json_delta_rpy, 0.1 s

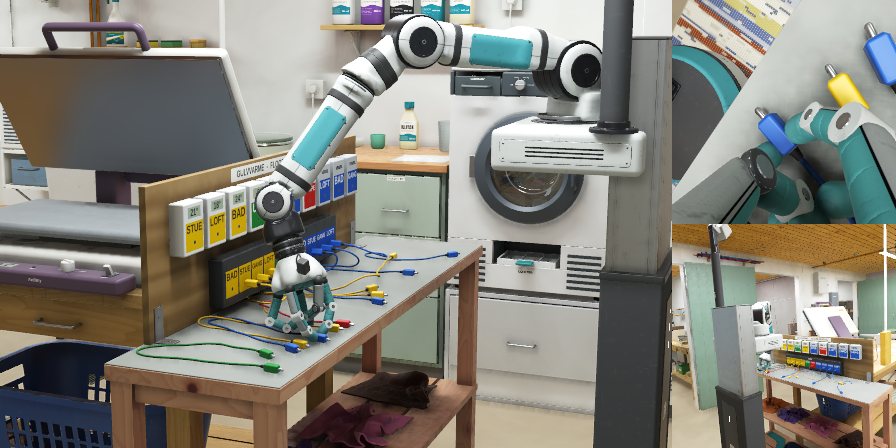R 417 472 14, -39 14 -91, 86 -30 -42, 39, tips 0 28 100, 14 -4 144, 16 22 108, -16 22 108, -11 0 142. Base. Camera -346 2206 562, 38 -91 -18, -92 -38 0

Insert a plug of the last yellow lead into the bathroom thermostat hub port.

{"arm": {"grip": 0.24}}
